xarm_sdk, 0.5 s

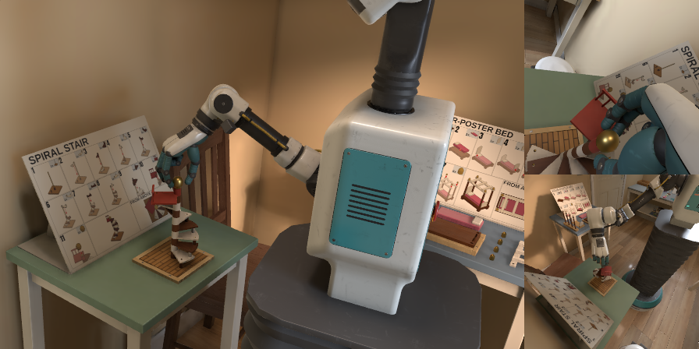R 481 -334 230, -1 -1 -100, 76 65 -1, 28, tips 15 25 124, 24 69 125, 6 68 125, -10 40 66, -22 39 59. Base. Camera -84 852 872, 26 -87 -42, -94 -33 10
arm.set_servo_cartesian([480.6, -334.4, 229.6, -179.5, 0.1, 130.7])
arm.set_gripper_position(249)
arm.move_thumb(14.9, 25.3, 124.1)
arm.move_index(24.1, 68.5, 125.1)
arm.move_middle(6.3, 68.3, 125.1)
arm.move_ring(-9.9, 40.1, 66.1)
arm.move_little(-21.7, 39.1, 59.3)
base.move(0.0, 0.0, 0.0)

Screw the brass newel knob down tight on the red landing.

arm.set_servo_cartesian([483.2, -332.6, 230.6, -180.1, -0.3, 164.6])
arm.set_gripper_position(251)
arm.move_thumb(14.8, 25.8, 124.0)
arm.move_index(24.1, 68.6, 125.1)
arm.move_middle(6.3, 68.6, 125.1)
arm.move_ring(-9.9, 40.2, 65.7)
arm.move_little(-21.3, 39.0, 58.8)
base.move(0.0, -0.1, 0.0)
